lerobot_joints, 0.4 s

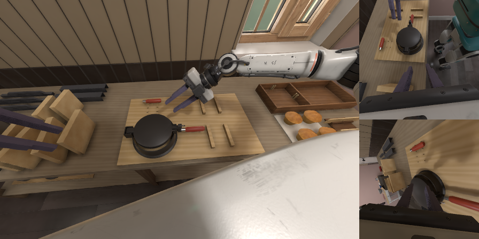R joints 90 58 -104 105 -57 38 58, 486 -108 151, 17 73 -67, -47 -54 -70, 40. L joints 53 67 -33 109 -71 98 -51, 395 257 240, -2 -50 -87, -100 4 0, 45. Torso joints 377. Base. Head -19 54. Camera 139 -24 536, 56 -19 -81, -32 -95 0
{"right_j1.pos": 89.7, "right_j2.pos": 58.3, "right_j3.pos": -103.9, "right_j4.pos": 104.9, "right_j5.pos": -56.9, "right_j6.pos": 38.3, "right_j7.pos": 58.1, "right_grip.pos": 31, "left_j1.pos": 53.3, "left_j2.pos": 66.9, "left_j3.pos": -32.8, "left_j4.pos": 109.4, "left_j5.pos": -70.6, "left_j6.pos": 98.0, "left_j7.pos": -50.6, "left_grip.pos": 35, "t1.pos": 376.7, "forward.pos": 0.0, "left.pos": 0.0, "turn_left.pos": 0.0, "pan.pos": -18.9, "tilt.pos": 54.0}

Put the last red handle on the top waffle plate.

{"right_j1.pos": 81.0, "right_j2.pos": 46.4, "right_j3.pos": -92.0, "right_j4.pos": 86.9, "right_j5.pos": -59.6, "right_j6.pos": 45.7, "right_j7.pos": 5.2, "right_grip.pos": 31, "left_j1.pos": 53.3, "left_j2.pos": 66.9, "left_j3.pos": -32.8, "left_j4.pos": 109.4, "left_j5.pos": -70.6, "left_j6.pos": 98.0, "left_j7.pos": -50.6, "left_grip.pos": 35, "t1.pos": 376.6, "forward.pos": 0.0, "left.pos": 0.0, "turn_left.pos": 0.0, "pan.pos": -18.9, "tilt.pos": 54.0}
